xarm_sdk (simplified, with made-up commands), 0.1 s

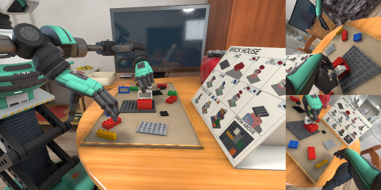R 499 -27 100, -1 0 -100, 82 57 0, 96, tips 15 -12 123, 21 106 124, 4 107 126, -13 107 122, -28 104 102. L 525 271 76, 22 10 -97, -39 92 0, 4, tips 18 -32 108, 18 -58 108, 7 -45 62, -10 -42 56, -22 -41 51. Base. Camera 778 -288 287, -40 85 -34, 91 42 -3
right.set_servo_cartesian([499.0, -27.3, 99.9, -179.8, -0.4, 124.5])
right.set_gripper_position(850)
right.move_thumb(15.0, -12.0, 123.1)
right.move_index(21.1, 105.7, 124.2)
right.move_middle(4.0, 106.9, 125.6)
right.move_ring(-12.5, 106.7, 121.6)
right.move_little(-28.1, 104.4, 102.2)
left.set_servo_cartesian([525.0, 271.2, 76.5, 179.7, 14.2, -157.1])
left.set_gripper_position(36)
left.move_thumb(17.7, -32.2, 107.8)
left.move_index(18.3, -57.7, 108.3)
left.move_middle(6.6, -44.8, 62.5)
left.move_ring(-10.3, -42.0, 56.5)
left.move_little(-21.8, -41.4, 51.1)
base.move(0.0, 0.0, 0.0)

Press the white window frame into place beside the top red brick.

right.set_servo_cartesian([498.8, -27.1, 100.1, -179.8, -0.4, 124.6])
right.move_thumb(14.9, -12.0, 123.1)
right.move_middle(3.9, 106.7, 125.6)
left.set_servo_cartesian([524.5, 270.7, 75.1, 176.1, 13.8, -158.0])
left.set_gripper_position(0)
left.move_thumb(18.7, -48.2, 97.8)
left.move_index(21.3, -43.7, 100.3)
left.move_middle(6.6, -44.8, 62.4)
left.move_ring(-10.5, -42.2, 56.4)
left.move_little(-21.1, -40.6, 51.7)
